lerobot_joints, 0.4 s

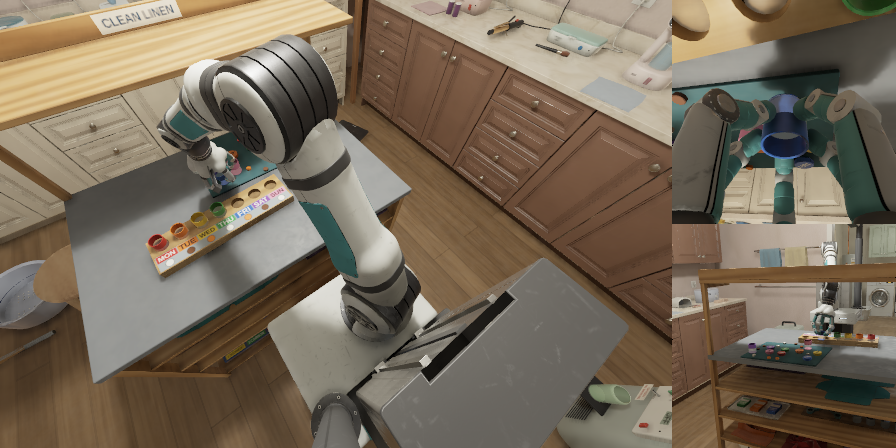R joints -17 24 100 -18 39 3, 658 129 83, 33 -11 -94, 86 45 25, 34, tips 0 -25 146, 25 -8 146, 15 20 146, -15 21 146, -22 -8 146. Torso joints 585. Base. Camera -2 148 676, 43 -30 -85, -58 -82 0
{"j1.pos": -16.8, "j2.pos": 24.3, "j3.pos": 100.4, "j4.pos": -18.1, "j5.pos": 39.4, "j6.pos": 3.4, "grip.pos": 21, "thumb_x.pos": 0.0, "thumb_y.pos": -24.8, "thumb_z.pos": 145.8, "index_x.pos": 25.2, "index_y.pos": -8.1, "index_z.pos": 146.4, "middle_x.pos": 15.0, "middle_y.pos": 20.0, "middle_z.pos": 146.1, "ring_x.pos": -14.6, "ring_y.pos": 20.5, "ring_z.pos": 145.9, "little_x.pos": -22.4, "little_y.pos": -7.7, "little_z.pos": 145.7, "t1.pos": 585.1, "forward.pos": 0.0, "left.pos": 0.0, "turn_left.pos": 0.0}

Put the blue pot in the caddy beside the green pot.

{"j1.pos": -19.0, "j2.pos": 15.4, "j3.pos": 113.0, "j4.pos": -16.3, "j5.pos": 39.8, "j6.pos": 10.4, "grip.pos": 12, "thumb_x.pos": 0.0, "thumb_y.pos": -17.0, "thumb_z.pos": 142.1, "index_x.pos": 12.9, "index_y.pos": -4.2, "index_z.pos": 141.0, "middle_x.pos": 7.9, "middle_y.pos": 10.7, "middle_z.pos": 140.8, "ring_x.pos": -8.4, "ring_y.pos": 12.2, "ring_z.pos": 141.6, "little_x.pos": -12.2, "little_y.pos": -3.9, "little_z.pos": 140.7, "t1.pos": 585.0, "forward.pos": 0.0, "left.pos": 0.0, "turn_left.pos": 0.0}
